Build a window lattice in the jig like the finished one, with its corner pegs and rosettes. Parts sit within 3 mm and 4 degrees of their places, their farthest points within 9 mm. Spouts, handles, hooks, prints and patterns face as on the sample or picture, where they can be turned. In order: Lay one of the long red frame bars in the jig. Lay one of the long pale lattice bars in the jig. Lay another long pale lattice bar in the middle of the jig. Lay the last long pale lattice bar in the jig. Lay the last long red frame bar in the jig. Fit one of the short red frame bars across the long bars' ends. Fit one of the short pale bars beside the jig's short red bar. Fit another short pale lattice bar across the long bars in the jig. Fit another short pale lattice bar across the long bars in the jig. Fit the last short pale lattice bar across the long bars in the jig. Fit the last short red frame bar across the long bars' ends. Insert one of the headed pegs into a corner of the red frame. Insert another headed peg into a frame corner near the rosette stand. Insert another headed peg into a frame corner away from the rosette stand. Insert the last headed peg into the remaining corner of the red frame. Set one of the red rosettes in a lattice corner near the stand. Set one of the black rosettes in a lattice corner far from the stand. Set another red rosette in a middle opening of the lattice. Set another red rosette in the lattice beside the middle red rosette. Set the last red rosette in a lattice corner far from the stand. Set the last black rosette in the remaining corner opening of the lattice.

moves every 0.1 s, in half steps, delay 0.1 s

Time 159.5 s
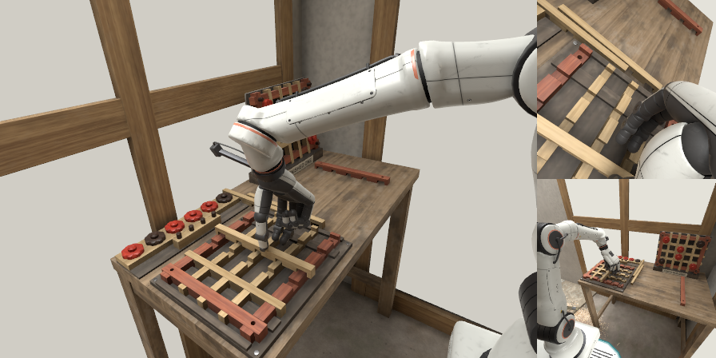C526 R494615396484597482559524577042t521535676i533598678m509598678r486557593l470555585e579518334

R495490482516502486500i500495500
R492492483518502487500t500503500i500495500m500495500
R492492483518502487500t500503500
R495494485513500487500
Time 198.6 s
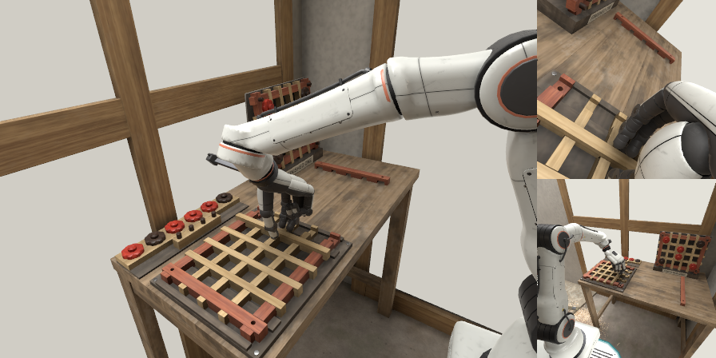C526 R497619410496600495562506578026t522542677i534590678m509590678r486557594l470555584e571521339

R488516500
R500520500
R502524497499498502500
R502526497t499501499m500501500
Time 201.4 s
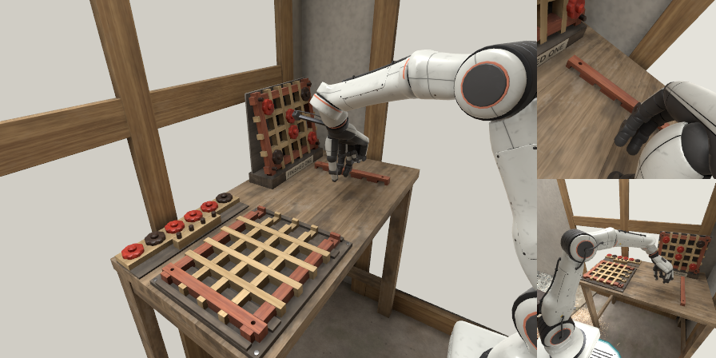C526 R557614486497600497562504579034t521539676i534594678m509594678r486557594l470555584e584527365

R567500585506500499500
R567498585506500499500
R564502579
R558510573504500498500
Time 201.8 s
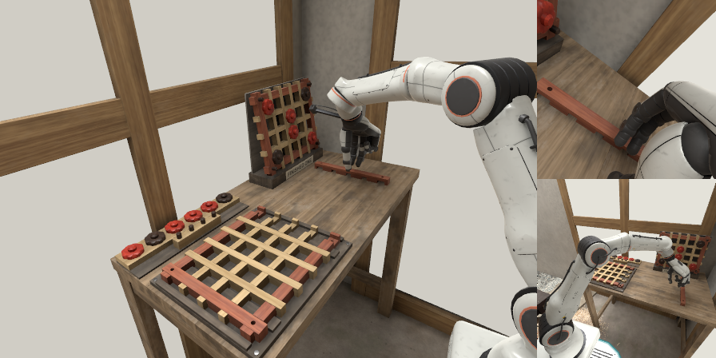C526 R572615504498600498562503579034t521539676i534594678m509594678r486557594l470555584e586534376

R543520556
R520530527
R506528509
R500512500
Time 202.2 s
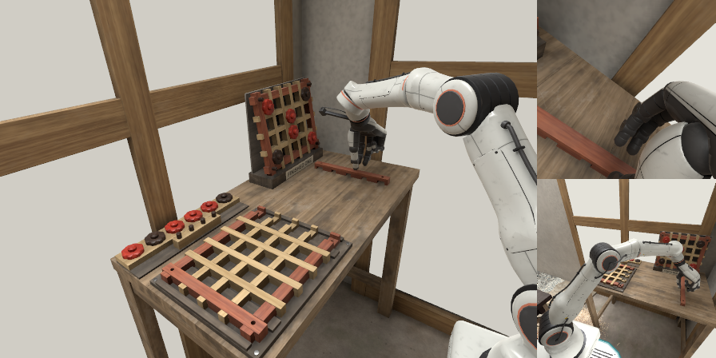C526 R577621510499600499561502579034t521539676i534594678m509594678r486557594l470555584e587539383

R499500497
hold
hold
hold
hold
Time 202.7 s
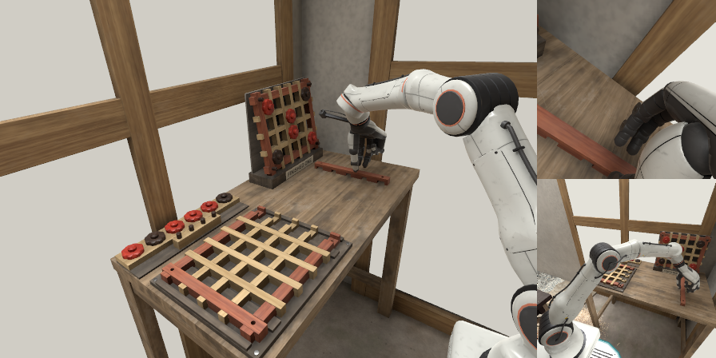C526 R576621510499600499561501579034t521539676i534594678m509594678r486557594l470555584e587539382

R498496496
hold
hold
hold
R500514500503500499500
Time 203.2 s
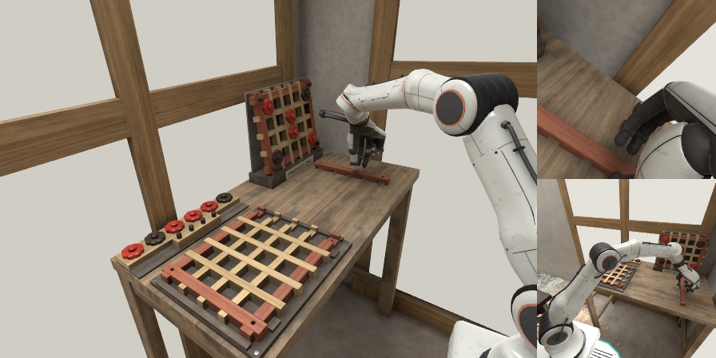C526 R576621510499600500562501579034t521539676i534594678m509594678r486557594l470555584e587539382

R501530503504500500500
R501534503503500499500
R501526498
R499514497
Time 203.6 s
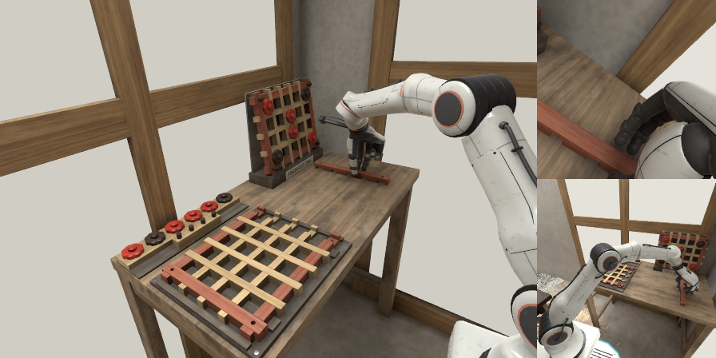C526 R576628511499600501562499579034t521539676i534594678m509594678r486557594l470555584e587540383

hold
hold
Rt500501500i500497500m500497500
Rt500504500i500495500m500495500
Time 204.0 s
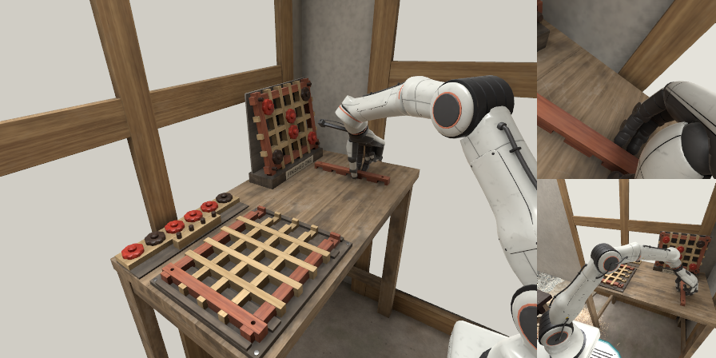C526 R576628511499600501562499579034t521539676i534594678m509594678r486557594l470555584e587540384

Ri500495500m500495500
Ri500495500m500495500
Rt500503500i500495500m500495500
Ri500495500m500495500
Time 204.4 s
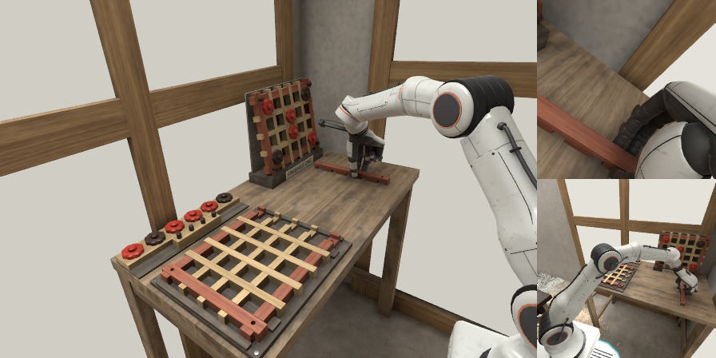C526 R576628511499600501562499579024t521542676i534588678m509588678r486557594l470555584e587540384

Rt501500500i500499500m500499500
Rt501512497i499495498m500495497r500500498l500500499
Rt503525492i498490496m499490495r500500496l501500496
Rt503533488i497485494m499486493r500500496
Rr500500496l501501496
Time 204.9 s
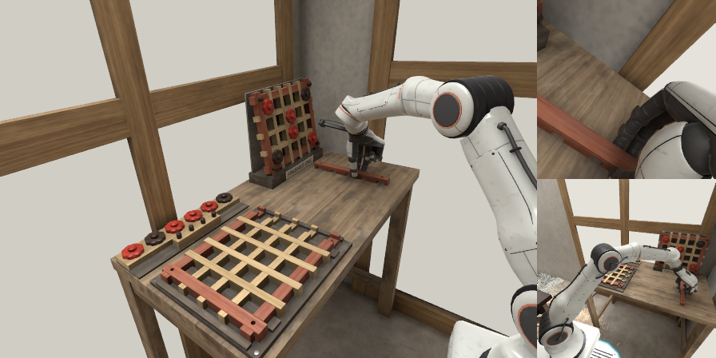C526 R576628511499600501562499579020t521544676i533586678m508586678r486557590l470556581e587540384

Rt503531489i498484494m499485493r500500496l501501496
Rr500501496
Rr500501496l500501497
Rr500501496l500501497
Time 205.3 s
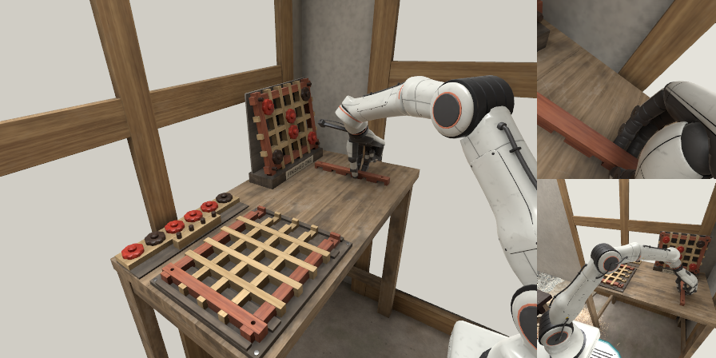C526 R576628511499600501562499579020t521545676i534586678m508586677r486558586l470557577e587540384

hold
R501494498i497484495r500501496l500501497
R501476498
R500458496
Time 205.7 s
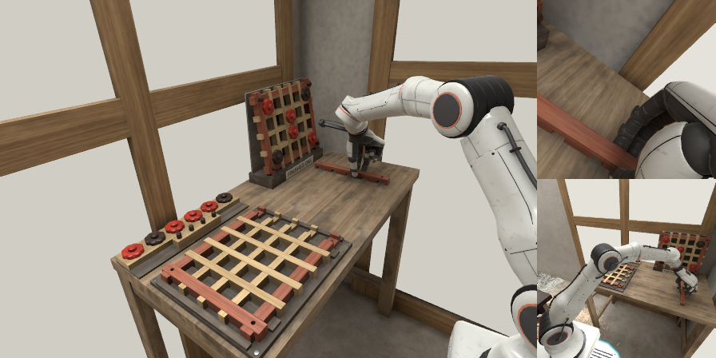C526 R576627511499600501562499579020t521545676i533586678m508586677r486559581l469558573e587540383

R500450496r499502498l500501499
R499458497
R501474498
hold
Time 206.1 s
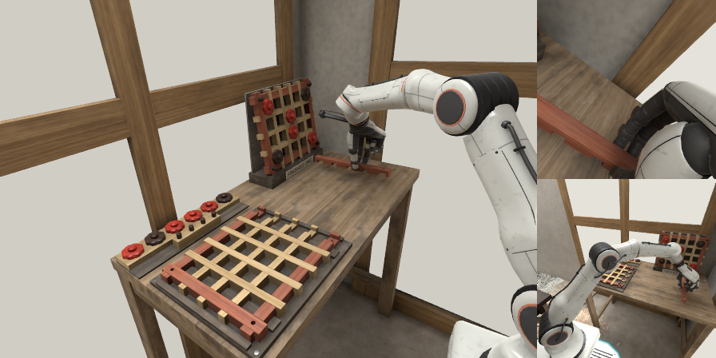C526 R576619511499600501562499579020t521545676i533586678m508586677r486560580l469559572e587538382

hold
hold
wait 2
R495480490
R486464477
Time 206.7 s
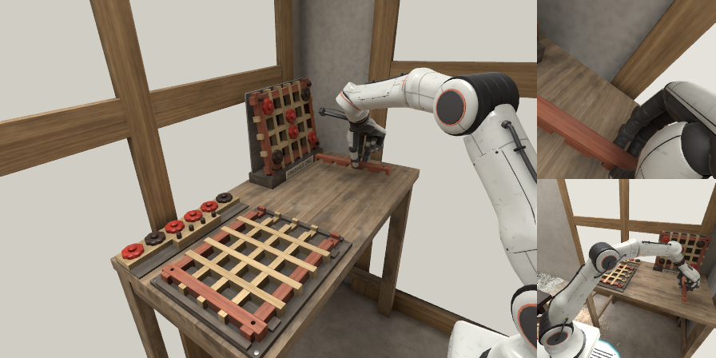C526 R576619511499600501562499579020t521545676i533586678m508586677r486560580l469559572e587538381

R469470452503500499500
R454488428
R443498414
R443496411501500498500
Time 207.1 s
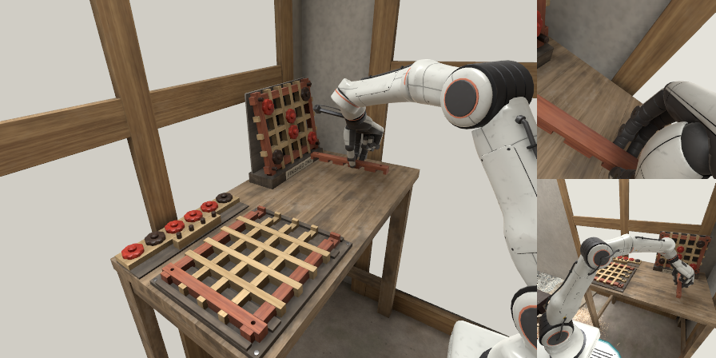C526 R568614499500600503562498579020t521545676i533586678m508586677r486560580l469559572e586530370

R442498408501500498500
R441498407
R441498407500498500500
R441498410
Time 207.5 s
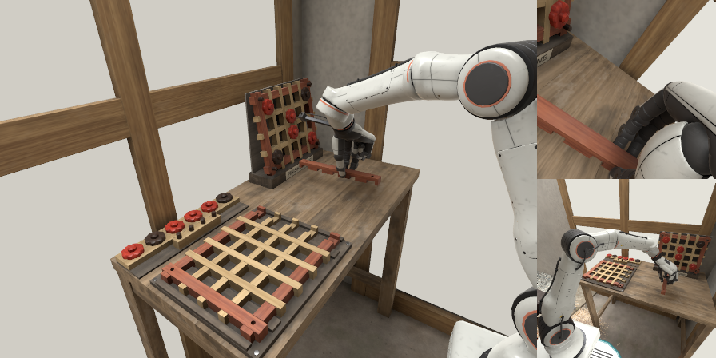C526 R554614480500600505561496579020t521545676i533586678m508586677r486560580l469559572e584523357

R441498410500500500500
R439498409500500500500
R441498407500500500500
R441498410500500500500
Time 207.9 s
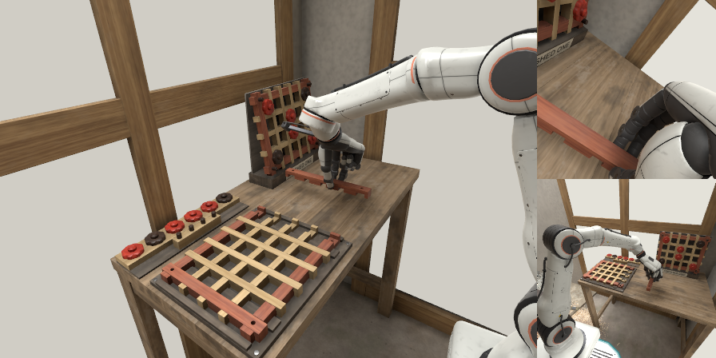C526 R539614458501600507561494579020t521545676i533586678m508586677r486560580l469559572e584519347

R439500409500500500500
R441500410t502531489m500485494r500501499
R441498410498500499500
R442498413498498499500
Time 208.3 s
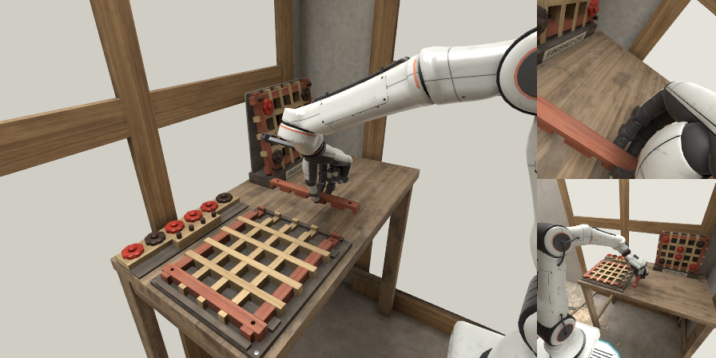C526 R527614441501600509561492579020t521545676i533586678m508586678r486560579l469559572e583518340

R444500417500498500500
R450502425500500500500
R467514451
R483526475
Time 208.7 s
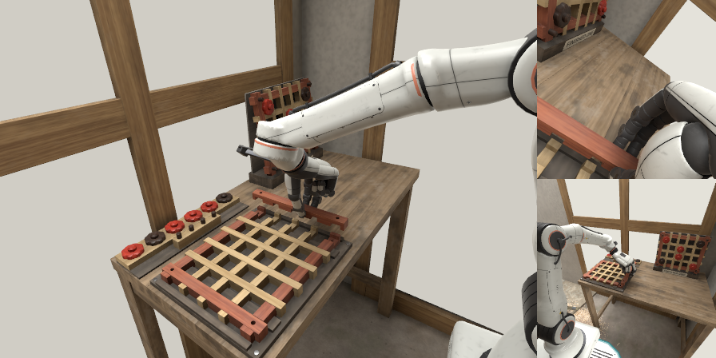C526 R516614424502599510561490579020t520545676i533585678m509586678r486561579l469559572e580518337

R495520490
hold
hold
R502498501
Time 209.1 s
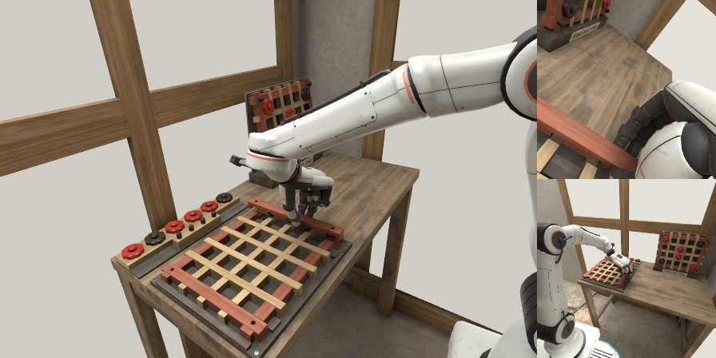C526 R514618422502600509561491579020t520545676i533585678m509586678r486561579l469559572e579518337

hold
hold
R502498501
R503500502
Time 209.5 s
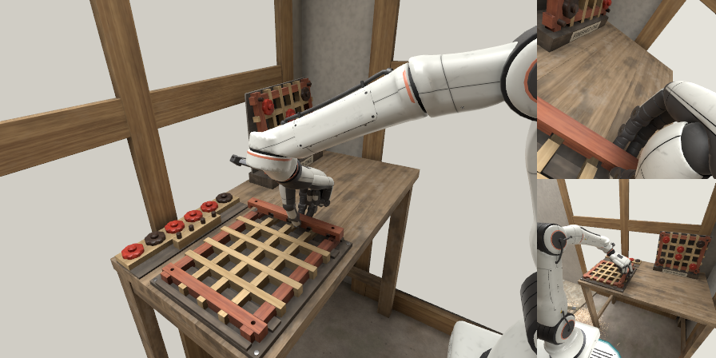C526 R514618422502600509561492579020t520545676i533585678m509586678r486561579l469559572e579518338

hold
hold
hold
R501498498501502498500
R501500498502504497500
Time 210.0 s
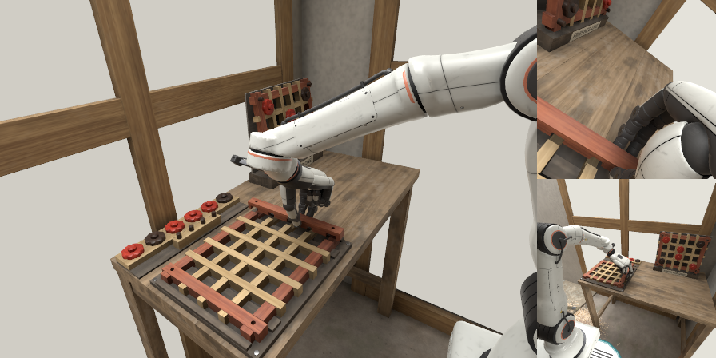C526 R515618422503600509561491579020t520545676i533585678m509586678r486561579l469559572e579518338

R498502499
R501504498
R503504499
R503504499
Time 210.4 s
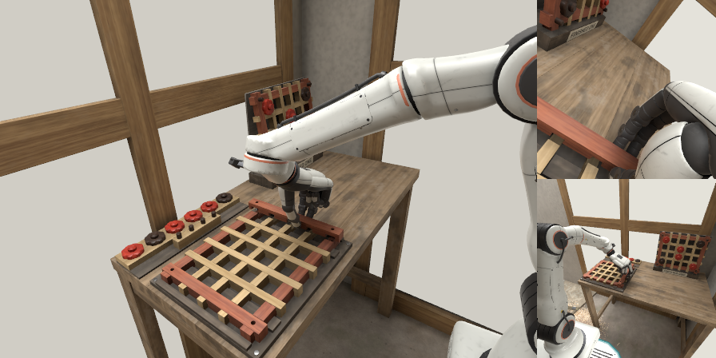C526 R514619422504599510562490578020t520545676i533585678m509586678r486561579l469559572e578519338

R501506498
R501506498
hold
hold
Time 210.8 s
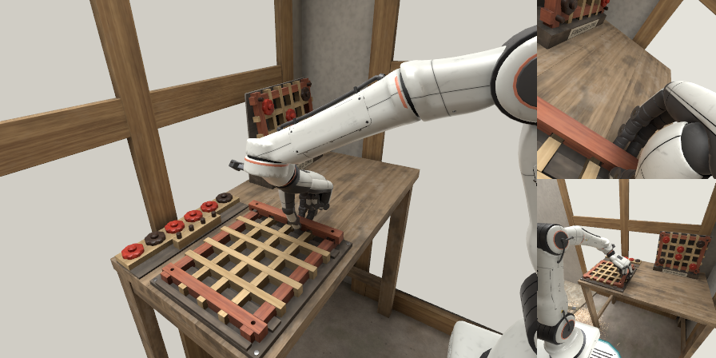C526 R514621422504599510562490578020t520545676i533585678m509586678r486561579l469559572e577519338

hold
R501502498507502497500
R501506498510502495500
R499508497509500494500
R499506497508500495500
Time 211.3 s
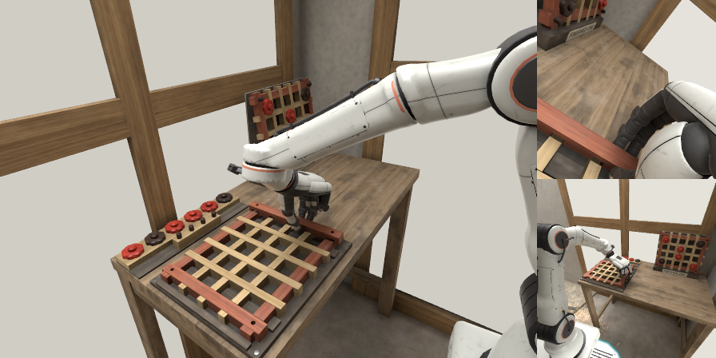C526 R514622422507599515562484577020t520545676i533585678m509586678r486561579l469559572e575520339

R498504496505500496500
R499500494t504530489
R499498494
R499500494499500502500
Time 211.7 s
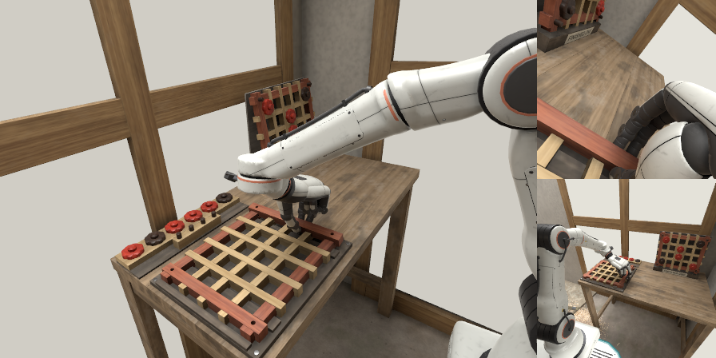C526 R514623422509598517562481576020t520545676i533586678m509586678r486561579l469559572e574520339

R499500497494500506500
R501502498489500510500
R503502502486500510500
R505502503487500509500
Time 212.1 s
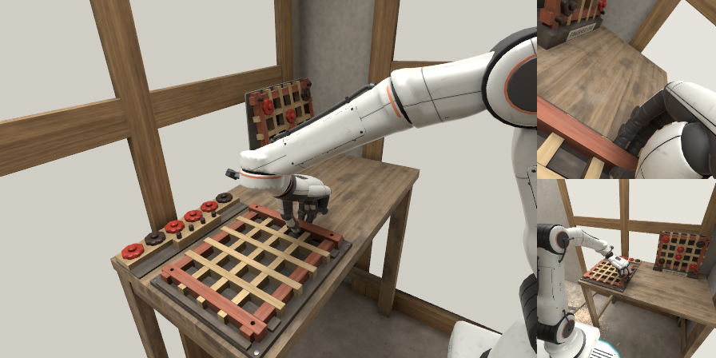C526 R514623421504599511562489577020t521545676i533586678m509586678r486561579l469559572e576520339

R503502502493500507500
hold
hold
hold
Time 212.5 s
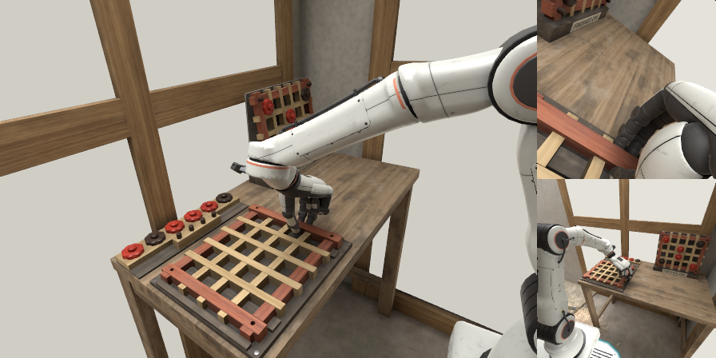C526 R514624422501600508563493578021t521544676i534586678m509587678r486561579l469559572e577519339

Rt502515496i499491497m500492497
Rt500501500i500499500m500499500
Rt500499500i500501500m500501500
Rt500499500i500502500m500502500
Rt500499500i500502500m500502500
Rt500498500i500502500m500502500
Rt500495500i500506500m500505500r500498505l501498504
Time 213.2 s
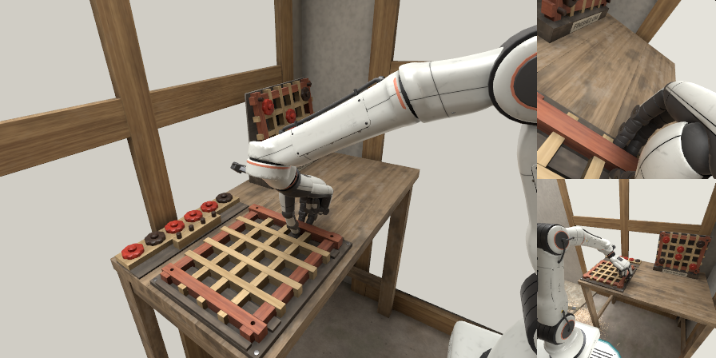C526 R514624422501600507563493578026t521542676i534589679m509590679r486561579l469559572e577519339

Ri500507499m500504499l500498504
Rt501499500i500504499r500498510l501497508
Ri500501500r500499507l500499505
Ri500499500r500500505l500500505
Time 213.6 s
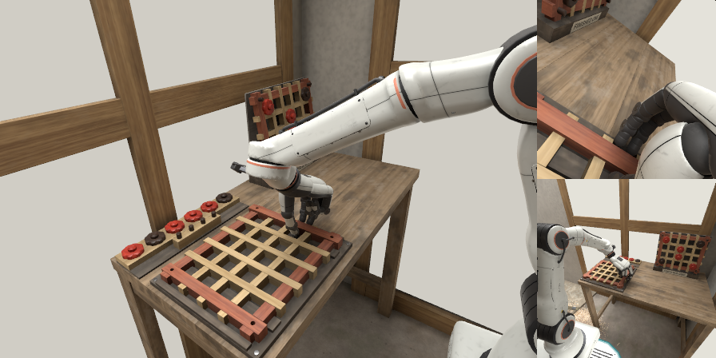C526 R514623422501600508563493578034t521539676i534595678m509593678r486558589l469556580e577519339

Rr500500503l500500502
Ri500499500r500500503l501500502
Rl501500502
R501488498r500499502l501500502
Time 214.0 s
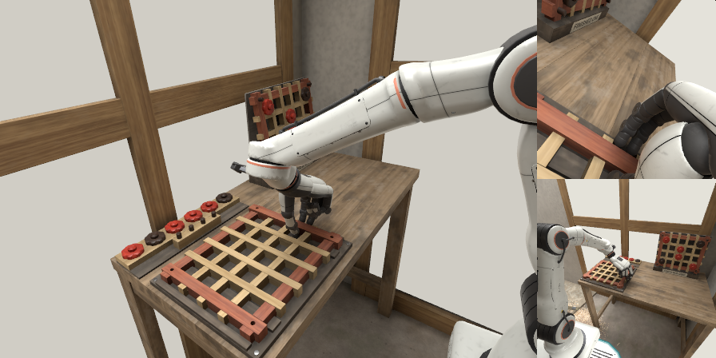C526 R514623422501600507563493578033t521540676i534594678m509594678r486558592l469556583e577519339

R501470498
R493464500497498501500r500499501l500499501
R483476501491498504500
R473490502487498506500
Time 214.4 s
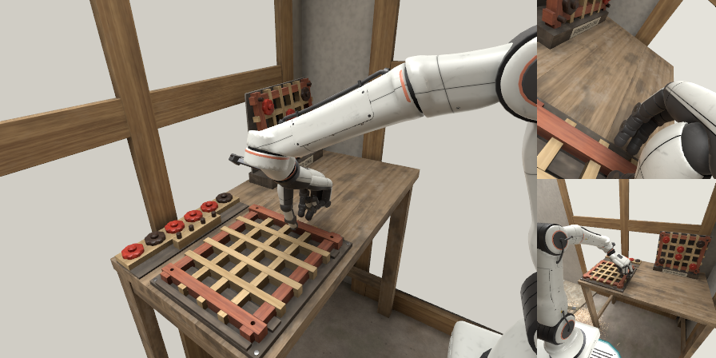C526 R512618421500600505562496578033t521540676i534593678m509594678r486557594l469556584e578519339

R468498501486498507500
R469502499487500509500
R476508501490500508500
R484514499493498507500
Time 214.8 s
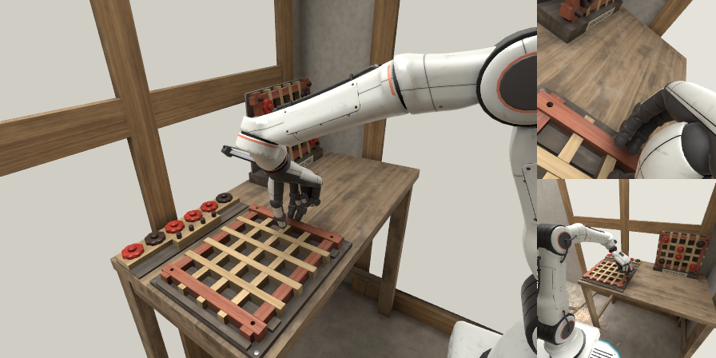C526 R505619421495600495562507578033t521540676i534593678m509594678r486557594l469555584e574521342

R494516498
R501518498499500502500
R501522498
R502526497t500500501i500502501
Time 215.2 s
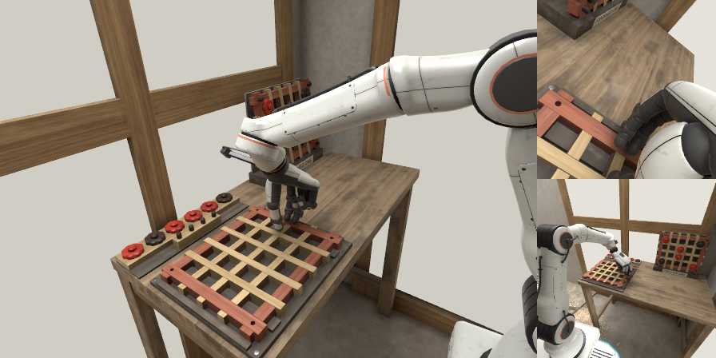C526 R504620422493600495561508579031t521540676i533591677m509592677r486557594l469555584e574521342

hold
Ri501504502m500502502
Ri501505502m500503502
hold
R500514496i501506502m500504502
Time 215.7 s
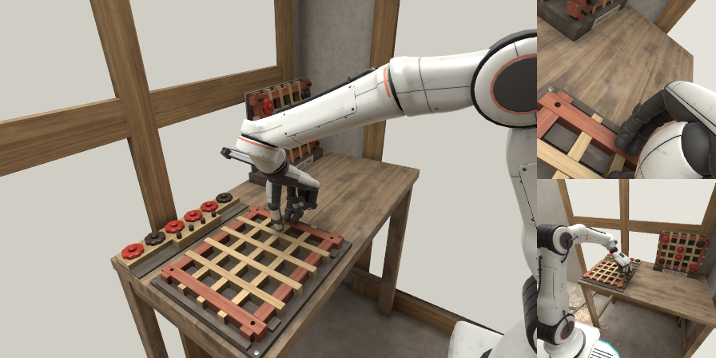C526 R504620422493600496561507579030t521540677i533591677m509592677r486557594l469555584e574521342

R500498496i502507502
R500476496m500504502
R501452498i501505501
R503442499i499498500m500499500
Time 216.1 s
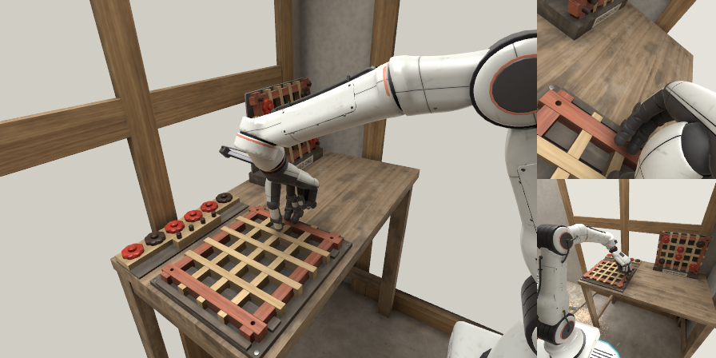C526 R503617421493600494561509579036t521540677i535597679m509596679r486557594l469555584e575520341

R503454499i499497499m500498499
R503470499i499496499
hold
hold
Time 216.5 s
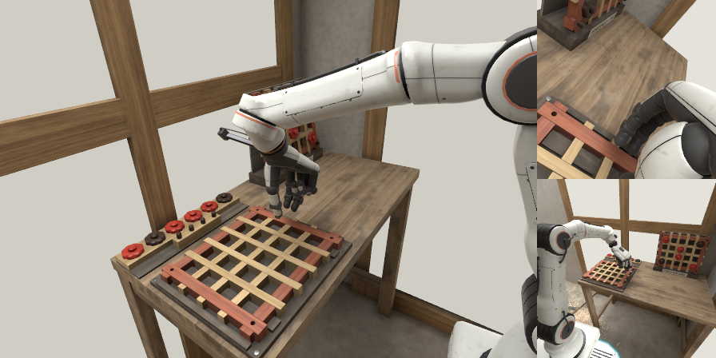C526 R504608421493600494561509579033t521540677i534594678m509594678r486557594l469555584e577520340

hold
Rt500498500i500503501m500499499
Rt500487502i499516503m499488492
Rt500468503i497536503m498470466
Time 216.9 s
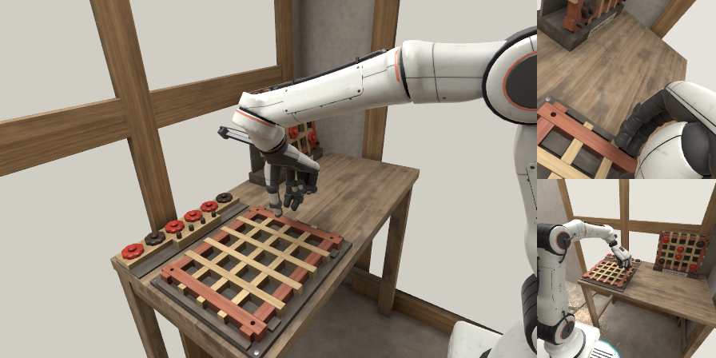C526 R504608421493600494561509579037t521536677i533598679m509591676r486557594l469555584e576520340

Rt500458500i491543499m499469443
Rt501460496i493533496m501482442
Rt500474495i491521495m502497463
hold
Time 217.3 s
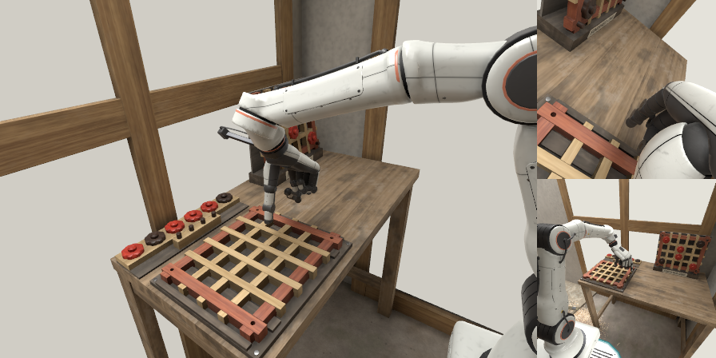C526 R504608421493600494561509579092t522489676i525644678m509561611r486557594l469555584e576520340

Rt500495499m500501495
hold
hold
hold
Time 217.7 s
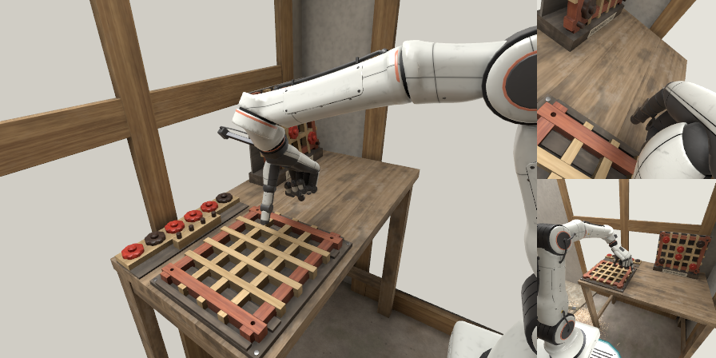C526 R504609421493600494561509579100t521484675i521649676m509562606r486557594l469555584e576520340

hold
R501496498t500504501i500490502
R501492498t500509501i500484502
Rt500512501i500483501
Rt500513500i500488500
Rt500512500i500489500
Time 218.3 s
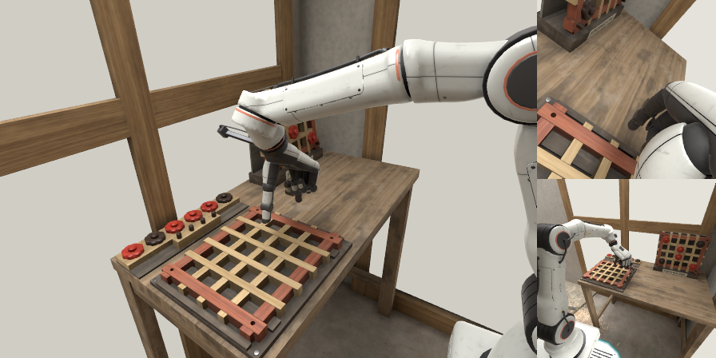C526 R503608421493600494561509579077t522497677i521629678m509562606r486557594l469555584e577520340

Rt499512500i500487500
Rt500513500i500488500
Rt500512500i500488494
Rt500511500i500488486
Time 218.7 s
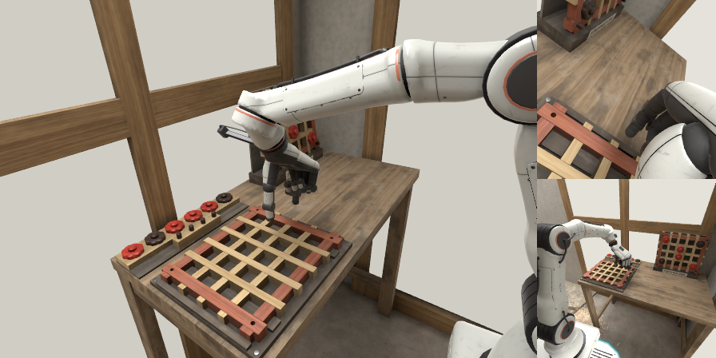C526 R503608421493600494561509579057t521511677i521616678m509562606r486557594l469555584e577520340

Rt500510496i502488479
Rt500510490i502489485 B502507500
Rt501511482i502490492 B505521500
R499498497i502490499 B509536500
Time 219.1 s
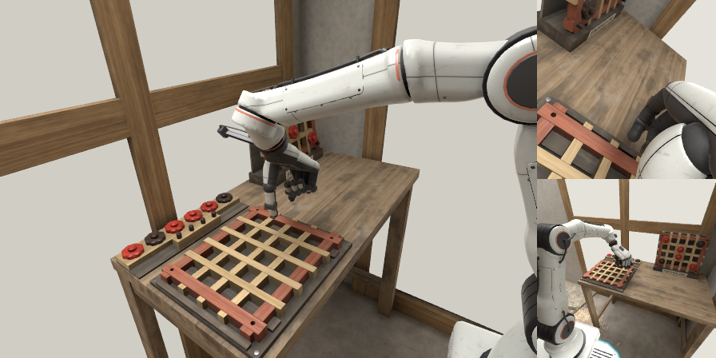C526 R502608420493600493561510579034t522525670i523599657m509562606r486557594l469555584e574520338

Rt501505489i501495500 B512547500
Rt501507494i500495500 B513553500
Rt502510497i500496500 B513553500
Rt501509499 B511547500
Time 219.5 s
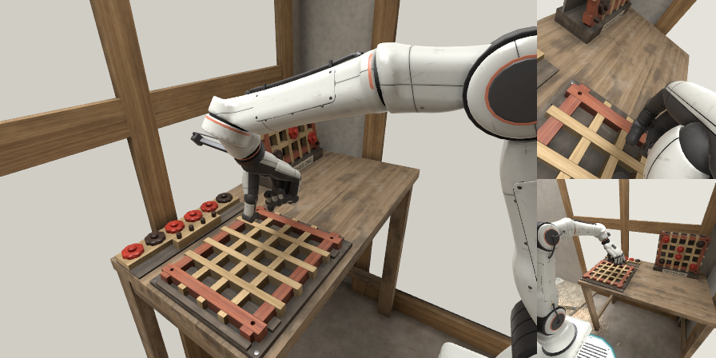C526 R484608403493600494561509579019t523536655i524591657m509562605r486557594l469555584e557520322

Rt501507500 B509537500
Rt500502500 B506524500
Rt500502500
Rt500502500
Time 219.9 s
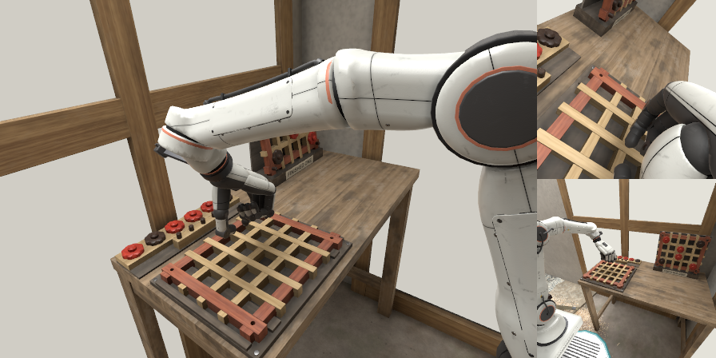C526 R475608394494600494561509579012t524542655i525589657m509562605r486557594l469555584e549520314

Rt500501498i500496498m500500499r500500499
Rt500502500i500499500m500500501r499500500
Rt500501500m500500501
Rm500500501r500500501
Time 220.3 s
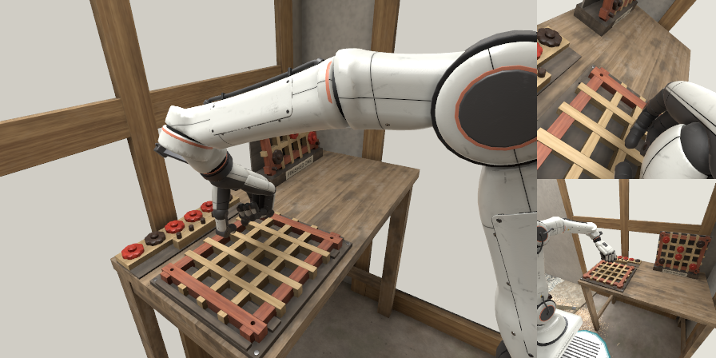C526 R476608395493600494561509579010t524544655i525589657m509561605r485557593l469555584e549520314

hold
hold
R490500505502494501500
R475502513503486499500
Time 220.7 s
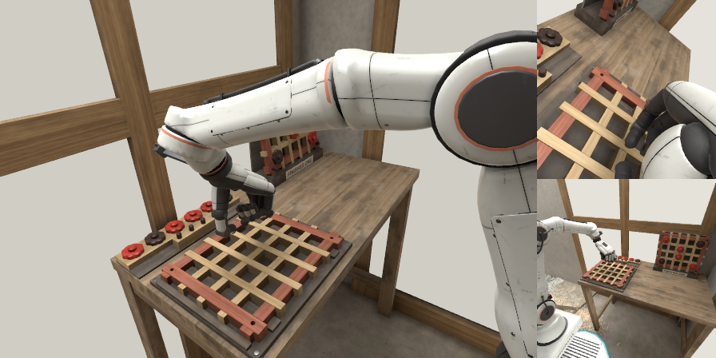C526 R475608395493600494560509580009t524544655i525589657m509561606r486557594l469555584e549520314

R461504520504480498500
R449506524506474499500
R443506525507470500500
R441506529509468501500
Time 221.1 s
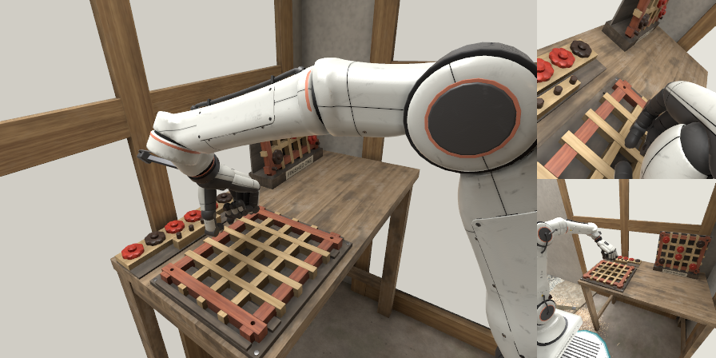C526 R463610402497600497541504591009t524544655i525589657m509561606r486557594l469555584e543523317

R440506531509468501500
R437506531507468500500
R437506531507466500500
R437508531509466501500
